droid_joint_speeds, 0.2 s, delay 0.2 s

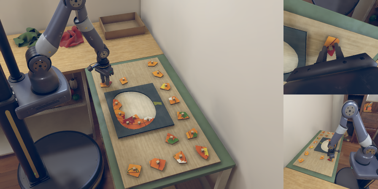R joints 8 43 114 0 23 154, 388 -48 836, 0 0 -100, -31 95 0, 27. Torso joints 540. Base. Camera -106 -1264 1915, 39 63 -67, 85 -53 0

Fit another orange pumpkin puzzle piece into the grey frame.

[0.00, 0.00, 0.00, 0.00, 0.00, 0.00, 1.00, 0.000, 0.000, 0.000, 0.00]
